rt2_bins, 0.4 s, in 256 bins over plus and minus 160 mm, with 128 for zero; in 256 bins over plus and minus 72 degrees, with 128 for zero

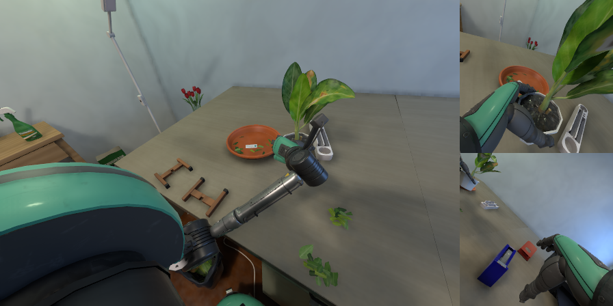R 409 -452 942, 52 16 -84, 74 40 54, 96, tips 15 -12 123, 21 106 124, 4 106 125, -13 107 122, -28 104 102. L 595 220 883, 86 -2 -51, -1 -100 2, 93, tips 18 10 123, 21 -104 125, 2 -92 125, -19 -84 124, -36 -67 112. Base. Head 43 31. Camera 157 61 1233, 50 58 -64, 67 -73 -14

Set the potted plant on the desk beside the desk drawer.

0 128 128 128 128 128 128 0 128 128 128 128 128 128 128 128 128 128 128 128 128 128 128 119 98 100 128 127 133 48 128 128 128 128 128 128 128 128 128 128 128 128 128 128 128 128 128 128 128 128
